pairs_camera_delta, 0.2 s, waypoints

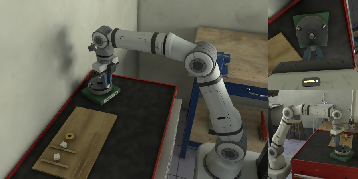R -119 -27 1045, -1 78 62, 63 -48 61, 17. Base. Camera 708, 0 -78 -62

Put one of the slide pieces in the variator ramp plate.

position x=+0 y=+1 z=+1 rotation rx=+0.1 ry=+0.1 rz=-0.1 grip=-7 | base forward=+0 left=+0 turn_left=+0.0
